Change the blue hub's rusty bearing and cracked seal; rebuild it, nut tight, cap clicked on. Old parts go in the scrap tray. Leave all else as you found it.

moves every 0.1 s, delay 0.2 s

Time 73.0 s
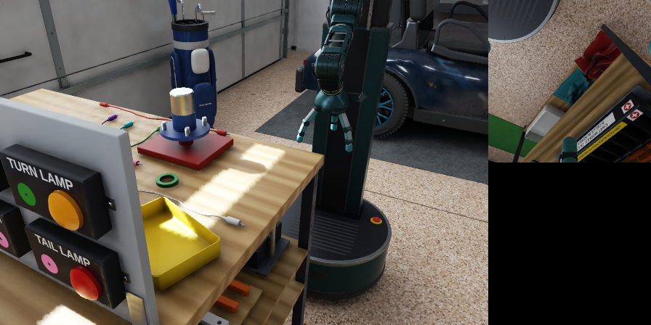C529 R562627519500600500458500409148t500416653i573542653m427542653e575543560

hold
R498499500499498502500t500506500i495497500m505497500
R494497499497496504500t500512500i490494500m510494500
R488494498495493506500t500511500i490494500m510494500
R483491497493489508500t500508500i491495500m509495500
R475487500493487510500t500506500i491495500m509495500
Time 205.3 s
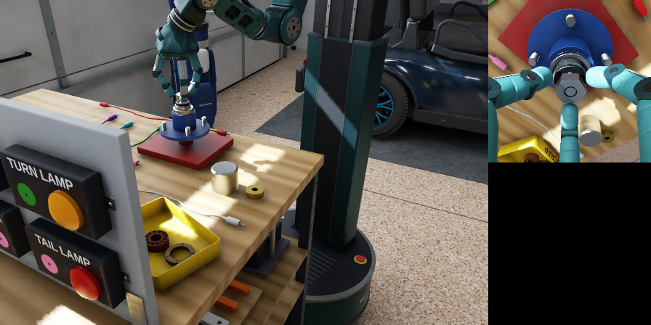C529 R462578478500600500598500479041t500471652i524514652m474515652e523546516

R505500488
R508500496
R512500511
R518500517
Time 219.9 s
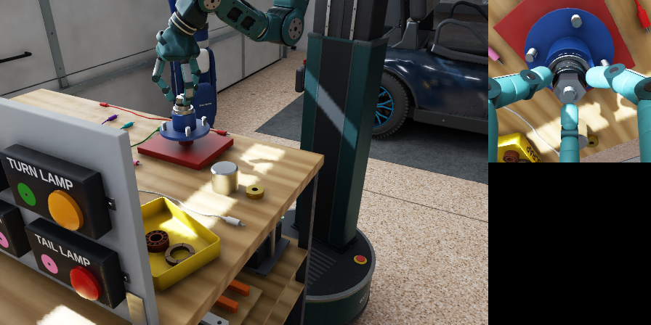C529 R462580478500600500600500494037t500473652i523513652m477514652e525547518

R500501500500498500500t500505500i496498500m504498500
R501500500t500511500i491495500m508495500
R500499500t500503499i495497498m505497498
R500499500t500514494i480489490m520489490
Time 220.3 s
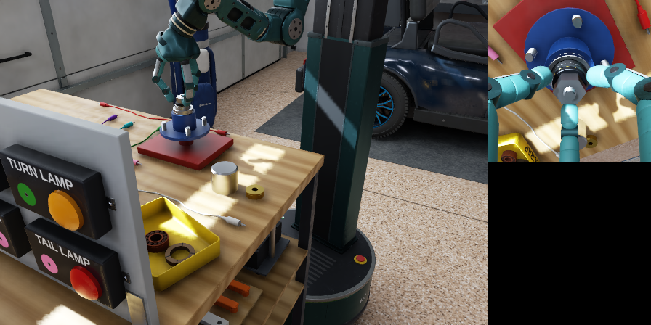C529 R462580478500600500600500496035t500475652i523513652m477513652e525547519

Rt500526485i468482477m532481477
Rt500533479i461478466m539477466
hold
hold
hold
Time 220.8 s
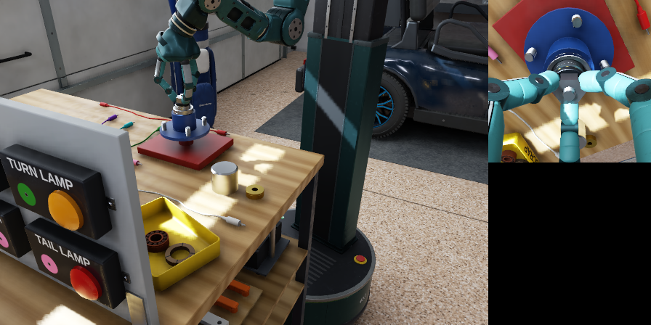C529 R462580478500600500600500496020t500481650i516509650m484509650e525547519

R500498500
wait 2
R500497500500502500500
R500497500500503500500
R500498500500504500500
R500497500500505501500
R500497500500509501500
R500498500500514500500
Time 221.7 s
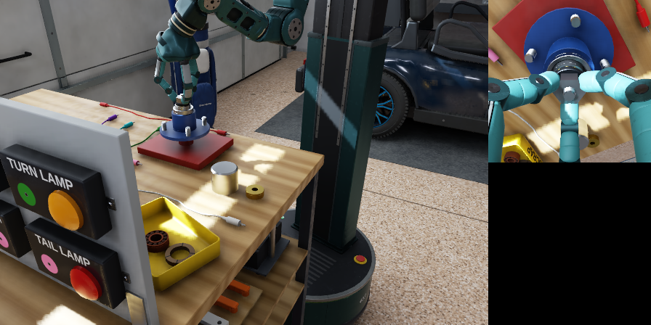C529 R462580478500600500600500493020t500481650i516509650m484509650e525547518

R500498500500520500500
R500498500500524500500
R500498500500528500500
R500498500500529500500
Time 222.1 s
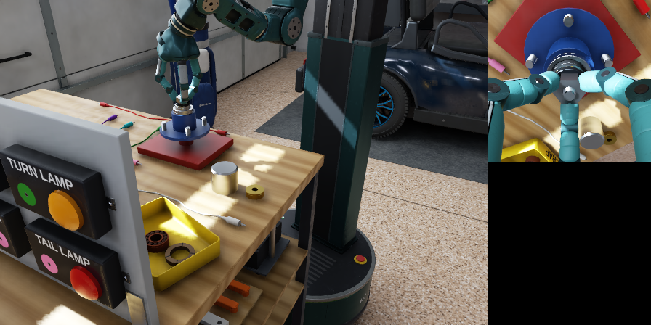C529 R462580478500600500596500473020t500481650i516509650m484509650e523546516

R500498500500526500500
R500498500500522500500
R500497500500516500500
R500497501500510500500
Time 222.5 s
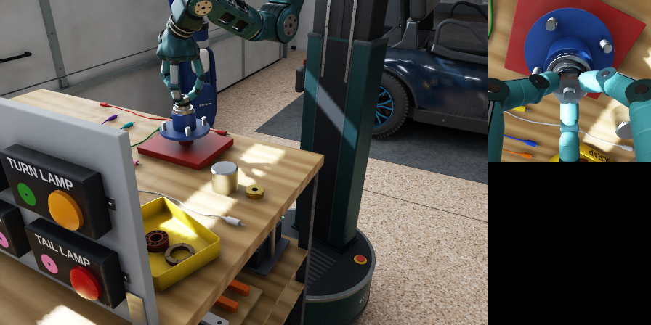C529 R462580478500600500581500441020t500481650i516509650m484509650e520544512

R500498501500505500500
hold
hold
hold
